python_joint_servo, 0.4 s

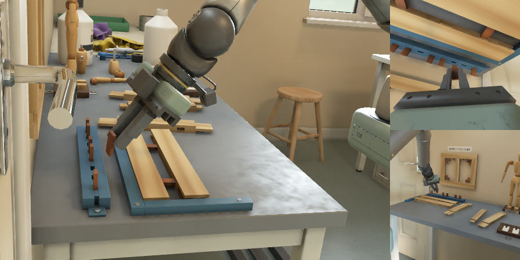R joints 9 46 33 96 -87 27 60, 709 136 854, 61 0 -79, -31 92 -24, 15. Torso joints 457. Camera 799 856 1121, -27 -91 -32, -96 26 9
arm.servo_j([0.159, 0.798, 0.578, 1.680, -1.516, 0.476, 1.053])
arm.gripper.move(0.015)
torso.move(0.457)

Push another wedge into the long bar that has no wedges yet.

arm.servo_j([0.078, 0.694, 0.486, 1.942, -2.036, 0.490, 0.867])
arm.gripper.move(0.000)
